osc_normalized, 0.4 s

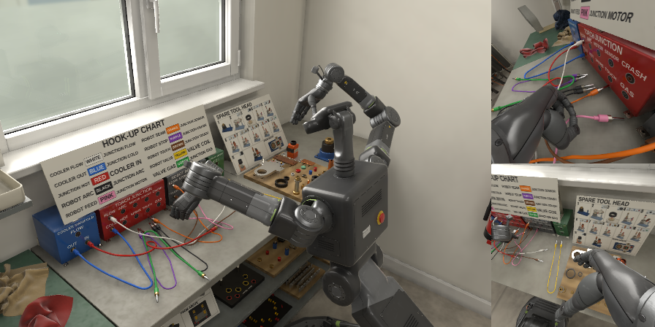R 396 -281 331, -27 55 -79, 94 -3 -34, 96, tips 15 -12 123, 21 106 124, 4 106 125, -13 107 122, -28 104 102. L 596 242 30, 32 1 -95, 4 -100 0, 0, tips 18 -39 107, 19 -51 108, 6 -45 62, -10 -43 56, -22 -42 51. Base. Camera -436 1108 974, 56 -68 -47, -77 -64 2

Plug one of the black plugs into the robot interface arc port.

[0.000, 0.000, 0.000, 0.000, 0.000, 0.000, -1.00, 0.000, 0.000, 0.000, 0.000, 0.000, 0.000, 0.000, 0.000, 0.000, 0.000, 0.000, 0.000, 0.000, 0.000, 0.000, -0.062, -0.003, -0.123, -0.003, 0.126, -0.008, 1.00, 0.000, 0.000, 0.000, 0.000, 0.000, 0.000, 0.000, 0.000, 0.000, 0.000, 0.000, 0.000, 0.000, 0.000, 0.000, 0.000, 0.000, 0.000]
